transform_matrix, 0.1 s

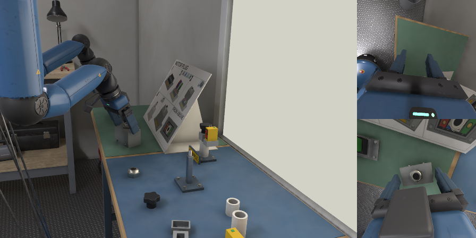R 437 -57 67, 42 0 -91, 2 -100 0, 94. L 555 344 124, 42 12 -90, 84 -42 34, 52. Base. Camera -125 -941 410, 65 71 -29, 74 -67 3
right matrix: 0.906 0.021 0.424 0.437 0.020 -1.000 0.005 -0.057 0.424 0.004 -0.906 0.067; gripper: 0.094
left matrix: 0.336 0.845 0.417 0.555 0.902 -0.416 0.117 0.344 0.272 0.337 -0.902 0.124; gripper: 0.052
base: 0.000 0.000 0.000

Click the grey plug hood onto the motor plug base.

right matrix: 0.904 0.021 0.426 0.442 0.020 -1.000 0.006 -0.057 0.426 0.003 -0.905 0.056
